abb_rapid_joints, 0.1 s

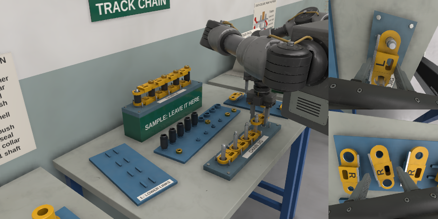R joints 94 17 -126 60 -61 20 9, 647 -268 67, 0 0 -100, -79 -62 0, 62. L joints 94 -9 -111 102 -68 -1 129, 393 -37 79, 0 0 -100, -95 -32 0, 50. Torso joints 805. Base. Camera -391 876 667, 79 -45 -42, -51 -86 -4
T_ROB_R: MoveAbsJ [93.6,17.3,-126.0,59.8,-60.6,19.7,8.5], vmax, fine, tool0;
T_ROB_R: g_MoveTo 62.2;
T_ROB_L: MoveAbsJ [93.7,-8.6,-111.3,102.4,-67.8,-1.0,129.0], vmax, fine, tool0;
T_ROB_L: g_MoveTo 49.7;
Set_torso [805.3];
Set_base [0.0,0.0,0.0];

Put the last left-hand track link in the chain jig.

T_ROB_R: MoveAbsJ [93.7,17.5,-125.9,60.0,-60.7,19.6,8.6], vmax, fine, tool0;
T_ROB_L: MoveAbsJ [91.1,-9.1,-113.3,100.4,-66.6,-3.4,127.6], vmax, fine, tool0;
T_ROB_L: g_MoveTo 39.7;
